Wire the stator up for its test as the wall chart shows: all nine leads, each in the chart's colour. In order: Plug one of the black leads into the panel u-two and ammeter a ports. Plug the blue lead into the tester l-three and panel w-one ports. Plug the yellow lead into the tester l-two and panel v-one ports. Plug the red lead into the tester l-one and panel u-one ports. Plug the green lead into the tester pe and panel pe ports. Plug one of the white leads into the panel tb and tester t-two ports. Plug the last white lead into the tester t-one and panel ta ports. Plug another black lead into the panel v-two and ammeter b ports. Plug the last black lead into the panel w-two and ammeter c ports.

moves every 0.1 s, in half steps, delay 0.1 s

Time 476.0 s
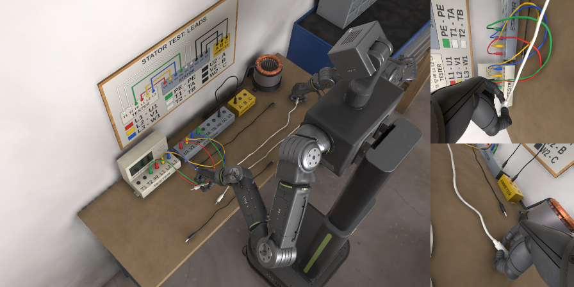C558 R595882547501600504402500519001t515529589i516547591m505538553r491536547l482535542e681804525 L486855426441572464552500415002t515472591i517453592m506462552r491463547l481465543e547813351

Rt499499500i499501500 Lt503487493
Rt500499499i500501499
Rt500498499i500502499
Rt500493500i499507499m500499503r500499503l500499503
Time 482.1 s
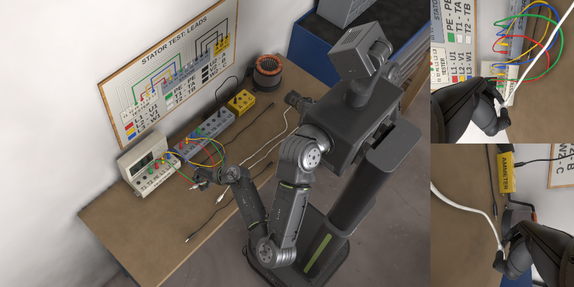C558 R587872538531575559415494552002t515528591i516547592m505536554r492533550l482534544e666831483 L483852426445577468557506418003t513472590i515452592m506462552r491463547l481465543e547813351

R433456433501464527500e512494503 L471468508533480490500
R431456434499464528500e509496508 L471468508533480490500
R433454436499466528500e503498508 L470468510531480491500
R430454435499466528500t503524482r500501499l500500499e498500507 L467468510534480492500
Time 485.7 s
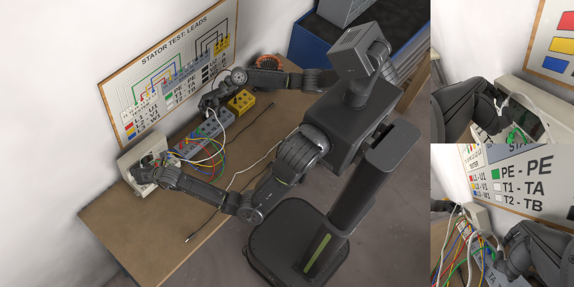C558 R493847503482569430403500526002t515528591i516547592m505537553r492535547l482535543e598815519 L431851445480570569596500528002t517472591i515453592m506462552r491463547l481465543e533831394

hold
R506498501 L504496499
hold
hold
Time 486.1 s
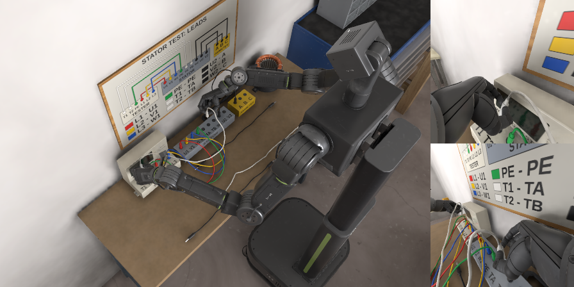C558 R493847503482569430403500526002t515528591i516547592m505537553r492535547l482535543e598816519 L431851444480570569596500528002t517472591i515453592m506462552r491463547l481465543e533831394

hold
hold
L495516504
L491536507
L487548510
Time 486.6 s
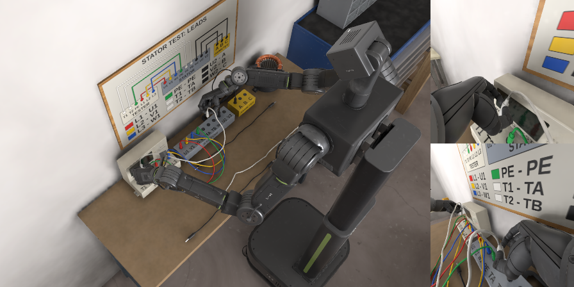C558 R493847503482569430403500526002t515528591i516547592m505537553r492535547l482535543e598816519 L431852445480570569596500528002t517472591i515453592m506462552r491463547l481465543e533831395

L491546507t501477483i505520483
L497538502t501476482i505521482
L503530500
L504524499
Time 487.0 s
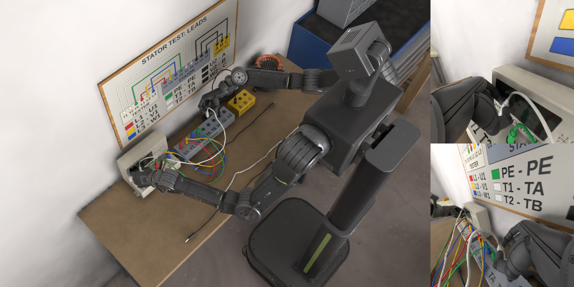C558 R493847503482569430403500526002t515528591i516547592m505537553r492535547l482535543e598816519 L429860446480570569596500528002t517472591i515453592m506462552r491463547l481465543e532830396

R501498502 L504518499
Rt503524481i505479483r500501499 L506510498
L506508498
L504508499500500497500
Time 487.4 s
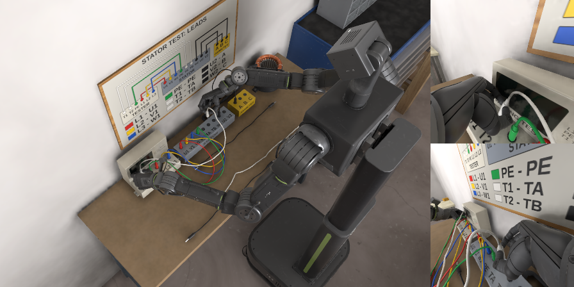C558 R493847503481569430403500526002t515528591i516548592m505537553r492535547l482535543e598815519 L429863446479569569596501528002t517472591i516453592m506462552r491463547l481465543e532831396

hold
hold
hold
L502502499
L502496499
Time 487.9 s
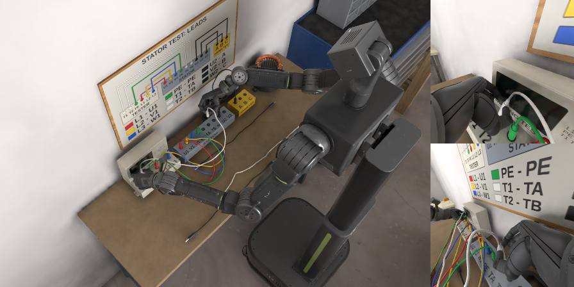C558 R493847503481569430403500526002t515528591i515548592m505537553r492536547l482535543e598815519 L429863446480569569596500528002t517472592i516453592m506462552r491463547l481465543e532831396

L502490499
L501484502
hold
hold
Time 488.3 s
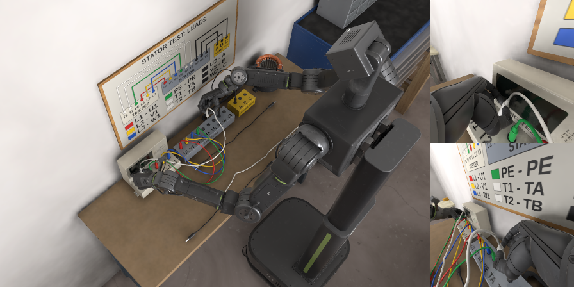C558 R493847503482569430403500526002t515528591i515548592m505537553r492536547l482535543e598816519 L429862445480570569596499528002t517472592i516453592m506462552r491463547l481465543e532831396

L503494500
hold
hold
hold
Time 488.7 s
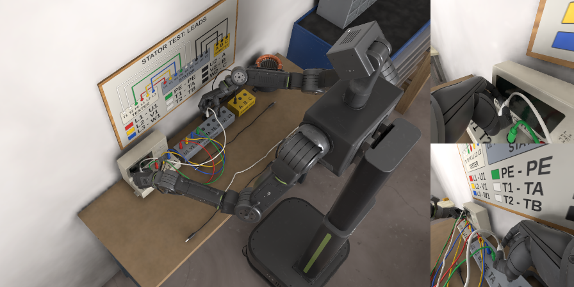C558 R493847503482569430403500526002t515528591i515548592m505537553r492536547l482535543e598816519 L429861446480570569596499528002t517472592i516453592m506462552r491463547l481465543e532831396

hold
L502504503
L501512504t500476481i505521483
L502516503
L503516500
hold
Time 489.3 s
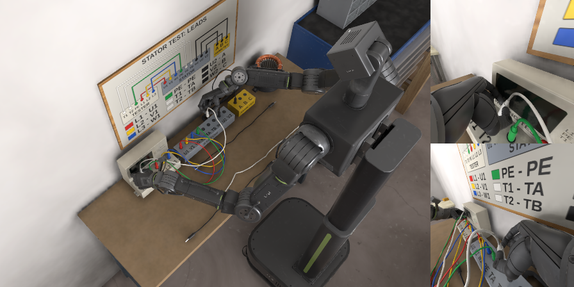C558 R493847503482569430403500526002t515528591i515548592m505537553r492536547l482535543e598815519 L429863446480569569596499528002t516472592i515453592m506462552r491463547l481465543e532831397

hold
hold
hold
L503502500
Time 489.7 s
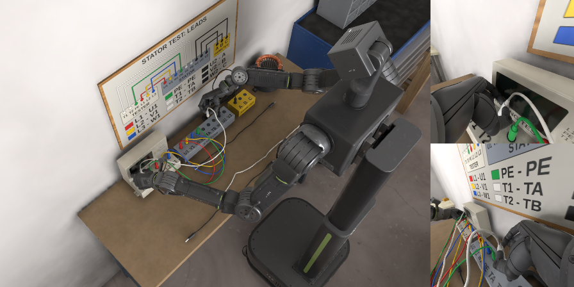C558 R493847503481569430403500526002t515528591i515548592m505537553r492536547l482535543e598815519 L429863446480569569596500528002t516472592i515453592m506462552r491463547l481465543e531830397

L503496500
L504494502
L507492502
L507496502
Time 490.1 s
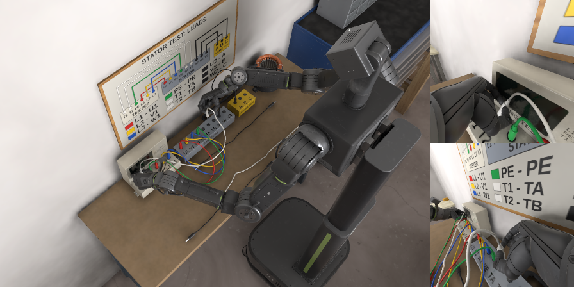C558 R493847503482569430403500526002t515528591i515548592m505537553r492536547l482535543e598815519 L429863446480570569596499528002t516472592i515453593m506462552r491463547l481465543e532831397

L506500501
L504506499
L503506498
L503506498
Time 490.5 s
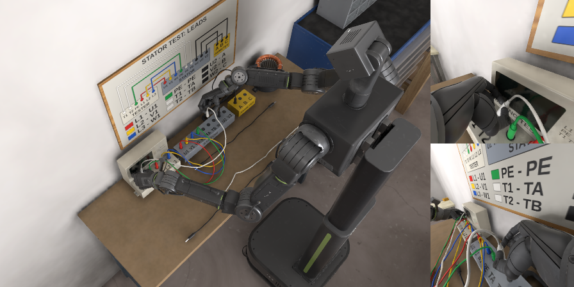C558 R493847503482569430403500526002t515528591i515548592m505537553r492536547l482535543e598816519 L430863446480570569596499528002t514472591i515452593m506462552r491463547l481465543e532831397

hold
hold
L503498500t502478483i505521482
L503492500t501480485i504519485
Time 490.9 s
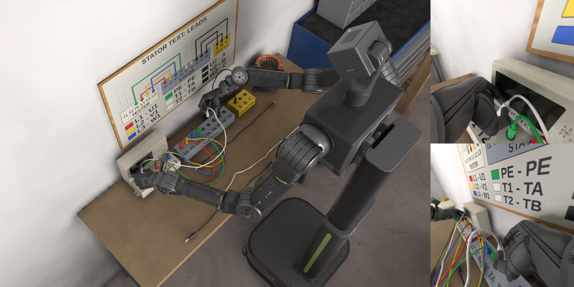C558 R493847503481569430403500526002t515528591i515548592m505537553r492536547l482535543e598815519 L430863446480569569596500528002t515472591i515452593m506462552r491463547l481465543e532831397

L506486501t501482486i504518486
L508482501t501486490i503514490
Lt500489492i502512492
L508492501t500491494i502510493
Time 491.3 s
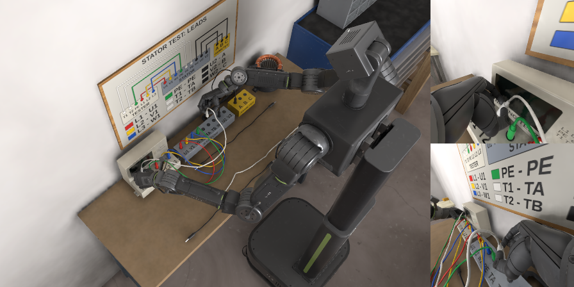C558 R493847503482569430403500526002t515528591i515548592m505537553r492536547l482535543e598816519 L430861446480570569596499528002t514472590i515452593m506462552r491463547l481465543e533831397

Lt500493496i501507495
L503498500
hold
Lt501493497
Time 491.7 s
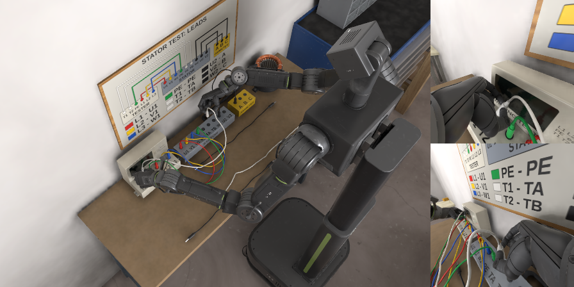C558 R493847503482569430403500526002t515528591i515548592m505537553r492536547l482535543e598816519 L431861446480570569596499528003t513472590i515452593m506462552r491463547l481465543e533831397

hold
L504496499504500502500t501494497
L506496495514500505500i501506496
L508496494522500508500
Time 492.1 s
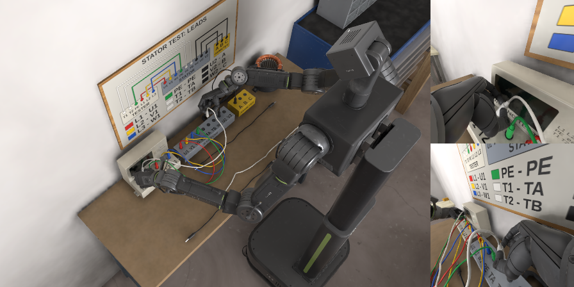C558 R493847503482569430403500526002t515528591i515548592m505537553r492536547l482535543e598816519 L431861446480568570596499528003t513472590i515452592m506462552r491463547l481465543e533831396

L508498494526500508500
L508496494527500509500
L508496491526500508500
L507496492521498507500
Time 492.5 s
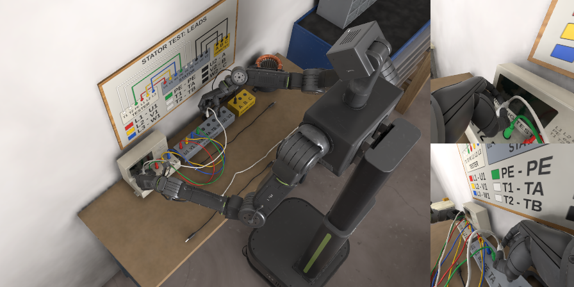C558 R493847503482569430403500526002t515528591i515548592m505537553r492536547l482535543e598816519 L432860445477555580596500528003t513472590i515452592m506462552r491463547l481465543e535831392

L506498495512500503500t502494498
hold
hold
hold
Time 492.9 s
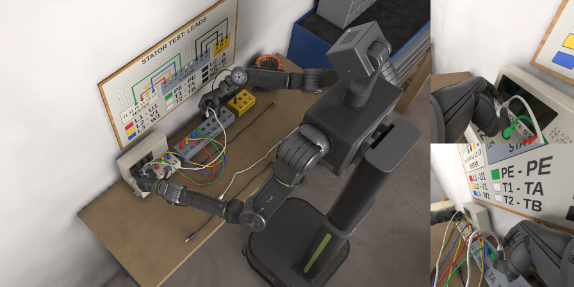C558 R493847503482569430403500526002t515528591i515548592m505537553r492536547l482535543e598815519 L432860445476549584596499528003t513473590i515453592m506462552r491463547l481465543e535831389

L500504503
L498510507
L498512507
L501512504
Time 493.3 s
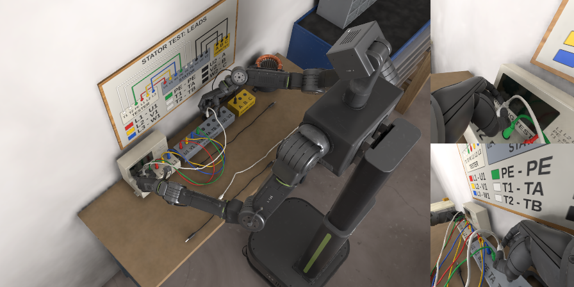C558 R493847503482569430403500526002t515528591i515548592m505537553r492536547l482535543e598815519 L431861445476549584596499528003t513473590i515453592m506462552r491463547l481465543e535830389

L502510499
L503508498
L503506498
hold
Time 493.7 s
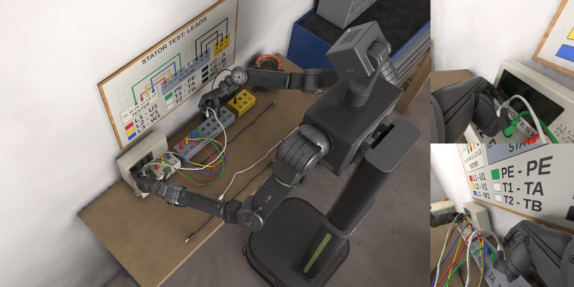C558 R493847503482569430403500526002t515528591i515548592m505537553r492536547l482535543e598816519 L431863445476549584596499528003t514473590i515453592m506462552r491463547l481465543e534830389

Lt501493497
Lt501492496i501507496
Lt501490496i502508495
Lt501489495i502510494
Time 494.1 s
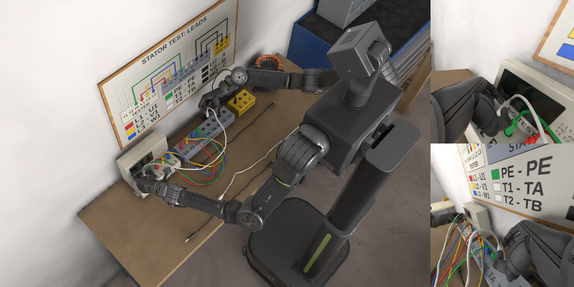C558 R493847503482569430403500526002t515528591i515548592m505537553r492536547l482535543e598815519 L431864445476549584596499528003t514473590i515453592m506462552r491463547l481465543e533830389

Lt501488494i502511493
hold
hold
hold
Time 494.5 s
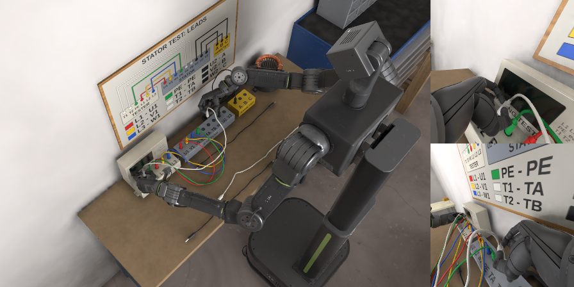C558 R493847503482569430403500526002t515528591i515548592m505537553r492536547l482535543e598815519 L431864445476549584596499528002t515472590i518453592m506462552r491463547l481465543e534830389

hold
L503496500494500499500
L502496499486500498500
L502496499481500495500
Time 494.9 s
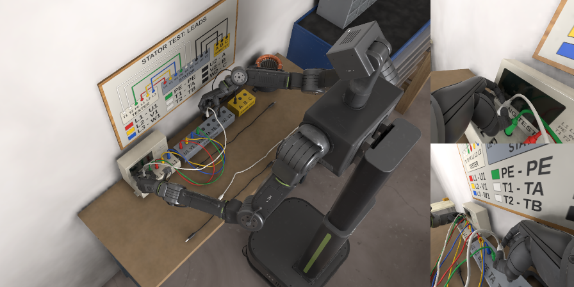C558 R493847503482569430403500526002t515528591i515548592m505537553r492536547l482535543e598815519 L431864445476550583596499528002t514472590i518453592m506462552r491463547l481465543e534830389

L502496496478500494500
L502496496479500493500t503488494
L502498496481500495500
L502500496486500495500
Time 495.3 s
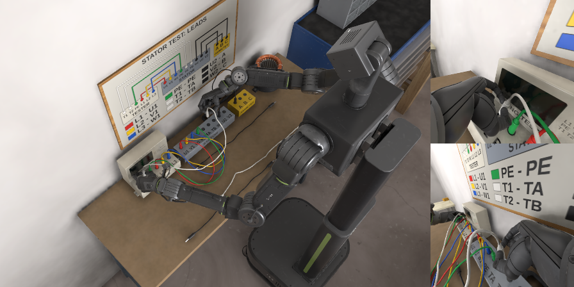C558 R493847503482569430403500526002t515528591i515548592m505537553r492536547l482535543e598815519 L431864445478561577596499528002t514472590i518453592m506462552r491463547l481465543e534831393

L502504496
L503504498497500500500
Lt502487493i500512492
hold
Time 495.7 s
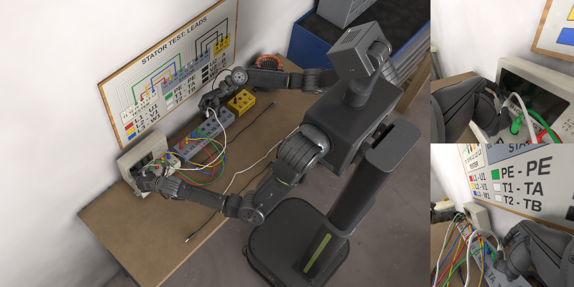C558 R493847503482569430403500526002t515528591i515548592m505537553r492536547l482535543e598815519 L431864444479565573596499528003t516472590i518453592m506462552r491463547l481465543e534831394

hold
L503502500i502511493
hold
L504502499502500503500
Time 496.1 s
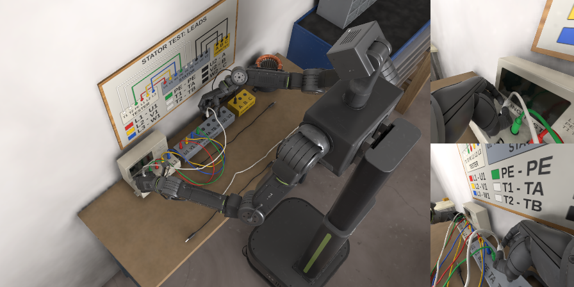C558 R493847503482569430403500526002t515528591i515548592m505537553r492536547l482535543e598815519 L431864444479566573596500528002t516472590i516453592m506462552r491463547l481465543e534831394

L504500499511500507500
L505500496517500509500
L505500496517500509500
L505502496513498507500
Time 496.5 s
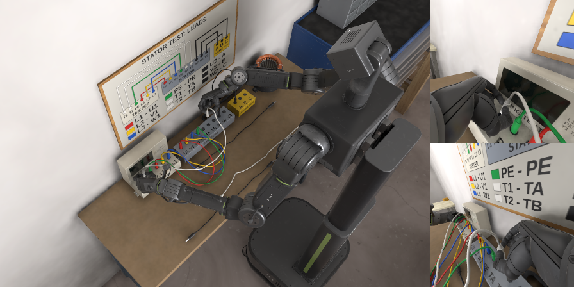C558 R493847503482569430403500526002t515528591i515548592m505537553r492536547l482535543e598815519 L431864444477560577596502528002t517472590i516453592m506462552r491463547l481465543e535831392

L506504498
L504508499504500502500
L503510500
L502510499
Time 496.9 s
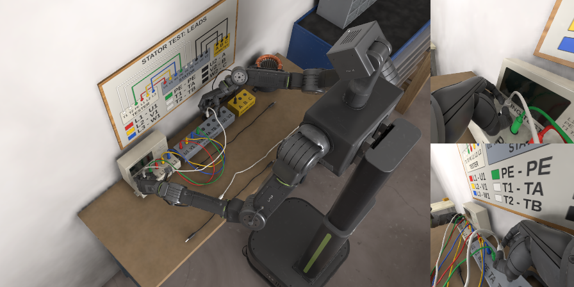C558 R493847503482569430403500526002t515528591i515548592m505537553r492536547l482535543e598815519 L432865443475555579596503529002t517472590i516453592m506462552r491463547l481465543e535831390

L503510500
L503510500
hold
Lt499492496i501508496
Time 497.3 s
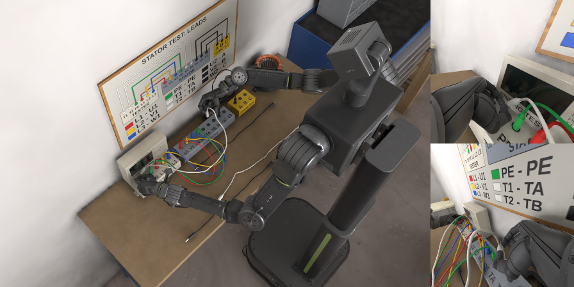C558 R493847503482569430403500526002t515528591i515548592m505537553r492536547l482535543e598815519 L432867443475555579596503528000t517467588i517458589m506462552r491463547l481465543e535830390

hold
Lt499491496
Lt500490495i502509495
Lt500489495i502510495
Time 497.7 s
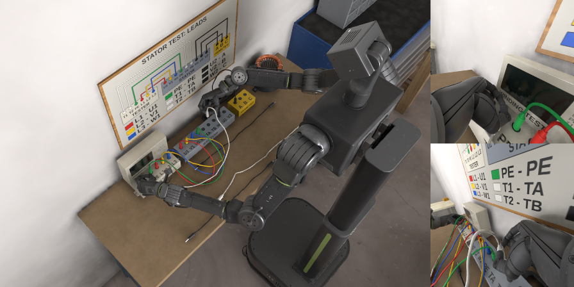C558 R493847503482569430403500526002t515528591i515548592m505537553r492536547l482535543e598815519 L432867443475556579596503528000t517467589i517459589m506462552r491463547l481465543e534830390

L503498500
Lt500491496i502508496m500500499r500500499l500499499
Lt499496498i501503498m500499498r500499498
Lt499499499i500500499m500501500r500500499l501500500
